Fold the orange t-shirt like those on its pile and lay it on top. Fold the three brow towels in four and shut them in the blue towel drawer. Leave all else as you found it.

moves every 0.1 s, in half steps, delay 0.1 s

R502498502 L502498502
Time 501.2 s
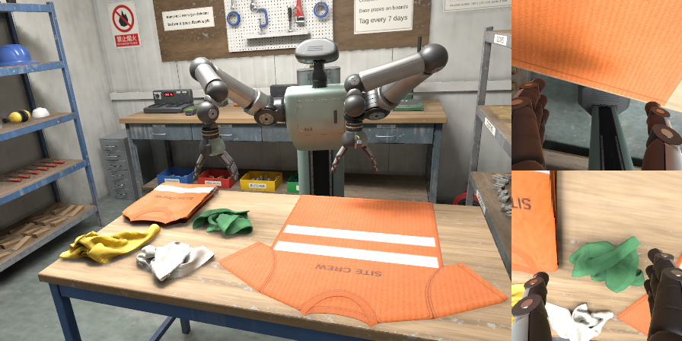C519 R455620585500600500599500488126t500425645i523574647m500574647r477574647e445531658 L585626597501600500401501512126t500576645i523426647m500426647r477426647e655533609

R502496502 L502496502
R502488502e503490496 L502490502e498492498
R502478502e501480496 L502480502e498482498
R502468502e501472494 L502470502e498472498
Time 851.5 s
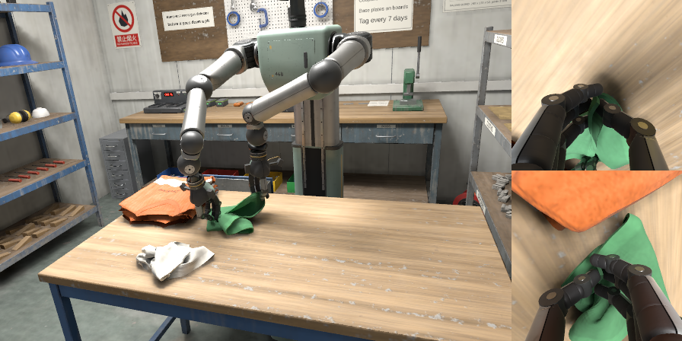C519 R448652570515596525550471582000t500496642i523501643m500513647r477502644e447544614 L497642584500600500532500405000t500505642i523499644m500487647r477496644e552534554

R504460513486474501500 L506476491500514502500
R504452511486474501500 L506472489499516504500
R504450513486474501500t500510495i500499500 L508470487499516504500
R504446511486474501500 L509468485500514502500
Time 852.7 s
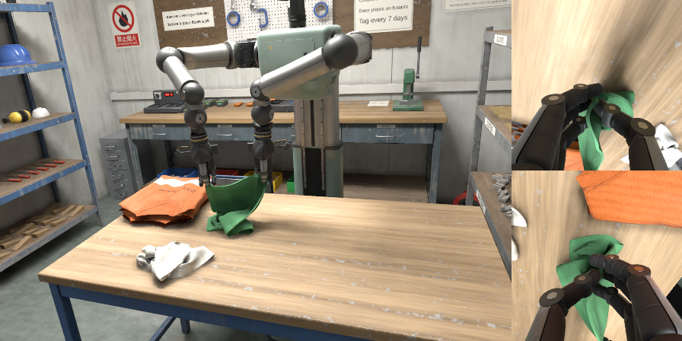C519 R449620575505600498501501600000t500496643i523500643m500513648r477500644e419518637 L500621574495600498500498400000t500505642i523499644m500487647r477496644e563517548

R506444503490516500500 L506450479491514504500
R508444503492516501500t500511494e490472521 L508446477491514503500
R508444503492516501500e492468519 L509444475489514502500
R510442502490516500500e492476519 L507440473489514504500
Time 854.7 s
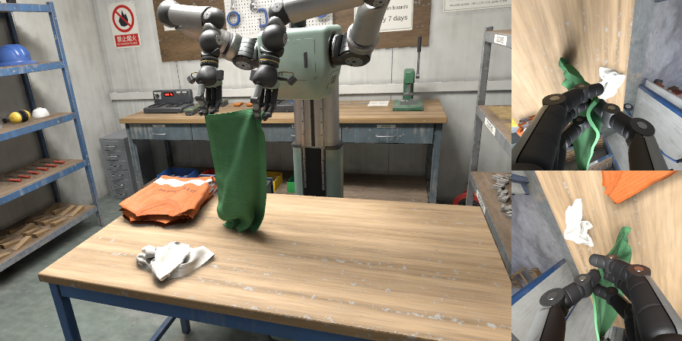C519 R456557572486592464551538577000t500497643i523500643m500513648r477500644e422476655 L500557543472592473455462419000t500504642i523499644m500486647r477497644e590476554

R510444492491512506500e536452502 L497442473491512504500
R509450494491514504500e534458502 L498448477491512506500
R509456496491514504500e532464502 L498456479491510506500
R507462497491512504500e533466500 L499464482491510504500
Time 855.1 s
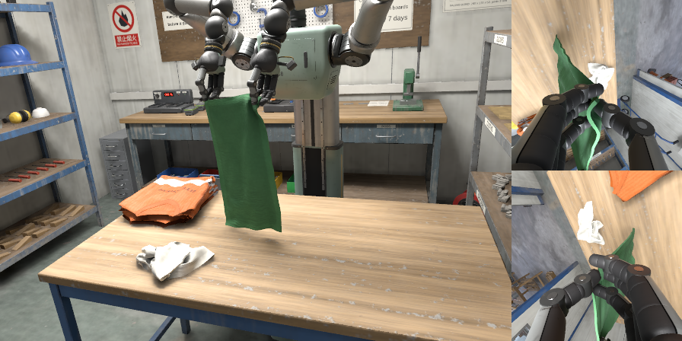C519 R458545570479589460557545569000t500497643i523500643m500513648r477500644e430466656 L499545537466589469450455426000t500504642i523499644m500486647r477497644e595473556

R505470497493512507500e531468499 L500470488491512504500
R502482498495510505500e521482496 L501482494493508505500
R502494500498504502500e509494497 L500492498
R502498502
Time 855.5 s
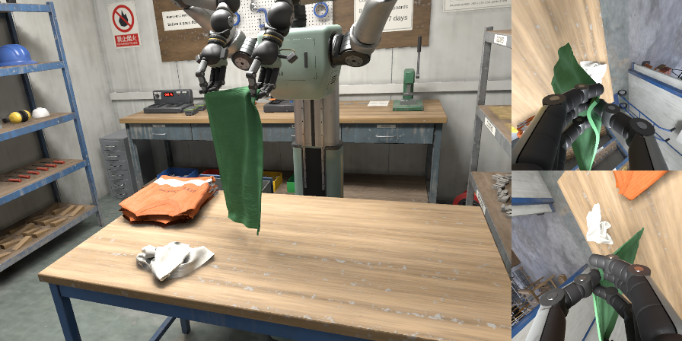C519 R458540569472586458560550562000t500497643i523500643m500513648r477500644e436459657 L498540534461586467446450432000t500504642i523499644m500486647r477497644e599472557

hold
hold
hold
R502498502
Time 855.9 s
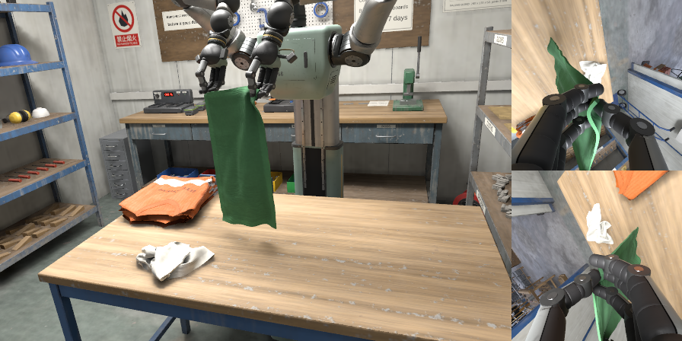C519 R458540569473586458560550563000t500497643i523500643m500513648r477500644e436459657 L498540534461586467447450432000t500504642i523499644m500486647r477497644e599472557

L501498504
R500500502
R500500502
hold
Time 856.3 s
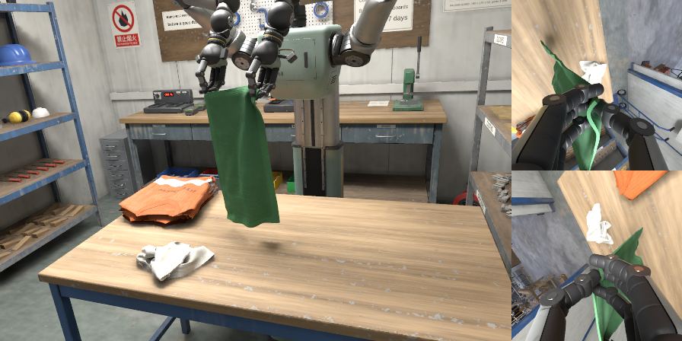C519 R458540569472586458560550563000t500497643i523500643m500513648r477500644e436459657 L498540534461586467447450432000t500504642i523499644m500486647r477497644e599472557

hold
hold
hold
hold
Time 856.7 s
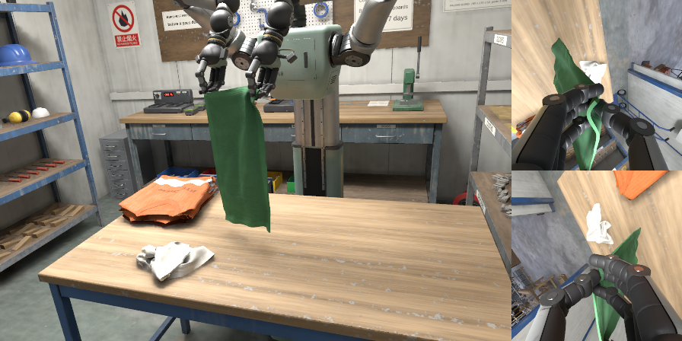C519 R458540569473586458560550563000t500497643i523500643m500513648r477500644e436459657 L498540534461586467447450432000t500504642i523499644m500486647r477497644e599472557

hold
hold
hold
hold
